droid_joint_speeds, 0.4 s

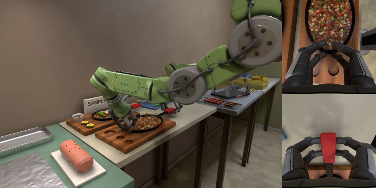R joints -2 -12 59 44 144 112 -38, 499 -185 18, 0 0 -100, -100 -5 0, 27, tips 19 -23 130, 18 21 129, -18 21 129, -18 -22 129. L joints 13 -13 54 53 72 -122 35, 482 166 48, 2 -50 -87, -100 -6 0, 13, tips 18 15 147, 18 -14 147, -18 -15 146, -18 14 147. Torso joints 825. Base. Camera -49 647 365, 67 -70 -23, -72 -69 1

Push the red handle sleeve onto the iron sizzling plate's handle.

[-0.19, 0.02, -0.03, 0.00, 0.01, -0.02, 0.20, 0.90, 0.000, 0.000, 0.000, 0.000, 0.000, 0.000, 0.000, 0.000, 0.000, 0.000, 0.000, 0.000, 0.00, 0.01, -0.02, 0.00, -0.01, 0.02, -0.02, 0.90, 0.000, 0.000, 0.000, 0.000, 0.000, 0.000, 0.000, 0.000, 0.000, 0.000, 0.004, -0.001, 0.006, 0.000, 0.000, 0.000]
